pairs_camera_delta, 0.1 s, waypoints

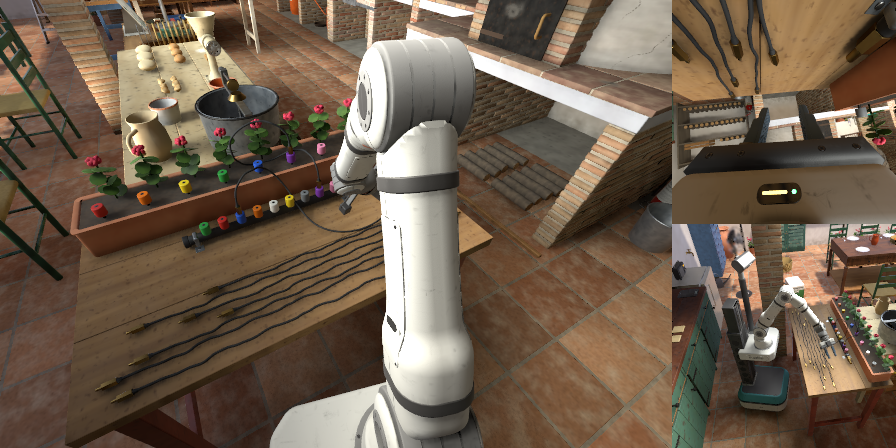R 150 -104 852, 55 0 83, -67 -59 45, 42. Base. Camera 1446, 0 -70 -71

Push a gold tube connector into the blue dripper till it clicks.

position x=+6 y=+31 z=+37 rotation rx=-2.7 ry=+1.6 rz=-5.3 | base forward=+0 left=+0 turn_left=+0.0
